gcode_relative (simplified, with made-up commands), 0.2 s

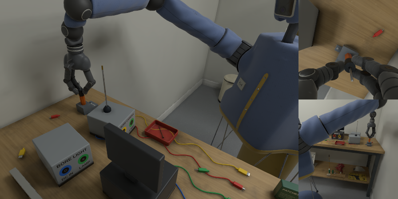R 915 -85 124, 5 -3 -100, 94 -34 6, 11, tips 0 -18 176, 15 16 178, -15 15 178. Base. Camera 715 666 552, -13 -83 -55, -99 13 3

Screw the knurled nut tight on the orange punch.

G91 G1 X0.0 Y0.0 Z0.0 A0.0 B0.0 C0.0 S13.7
M100 (thumb) 0.0 -5.1 1.0
M100 (index) 0.0 5.1 1.0
M100 (middle) 0.0 5.2 1.0
